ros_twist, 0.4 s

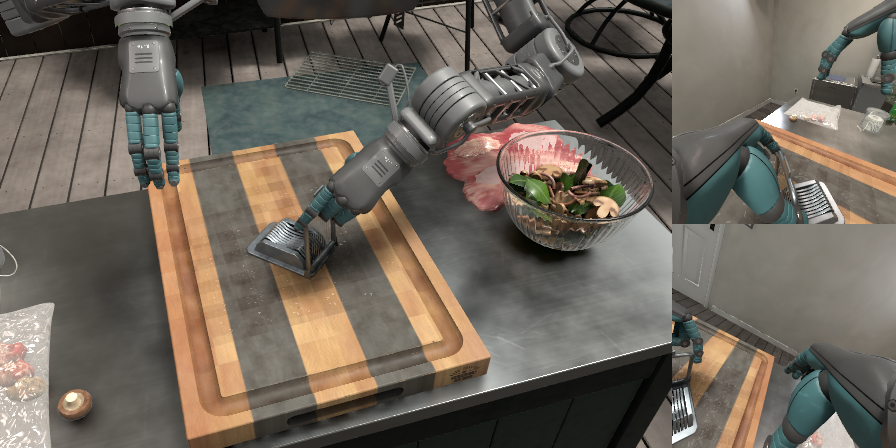R 573 -276 257, 0 0 -100, 100 0 0, 96, tips 15 -12 123, 21 106 124, 4 106 125, -13 107 122. L 580 -92 154, -35 -50 -79, -81 58 -1, 50, tips 16 -3 125, 15 -91 126, 6 -44 66, -10 -41 60. Base. Camera 1264 -145 723, -75 8 -66, 11 99 0

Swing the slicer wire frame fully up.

right_twist: {linear: {x: 0.000, y: 0.000, z: 0.000}, angular: {x: 0.00, y: 0.00, z: 0.00}}
right_gripper: {position: 0.096}
right_thumb: {thumb_x: 0.000, thumb_y: 0.000, thumb_z: 0.000}
right_index: {index_x: 0.000, index_y: 0.000, index_z: 0.000}
right_middle: {middle_x: 0.000, middle_y: 0.000, middle_z: 0.000}
right_ring: {ring_x: 0.000, ring_y: 0.000, ring_z: 0.000}
left_twist: {linear: {x: 0.039, y: 0.055, z: -0.012}, angular: {x: -0.59, y: 0.41, z: 0.00}}
left_gripper: {position: 0.035}
left_thumb: {thumb_x: 0.000, thumb_y: 0.000, thumb_z: 0.000}
left_index: {index_x: 0.000, index_y: 0.000, index_z: 0.000}
left_middle: {middle_x: 0.000, middle_y: 0.000, middle_z: 0.000}
left_ring: {ring_x: 0.000, ring_y: 0.000, ring_z: 0.000}
cmd_vel: {linear: {x: 0.000, y: 0.000}, angular: {z: 0.000}}
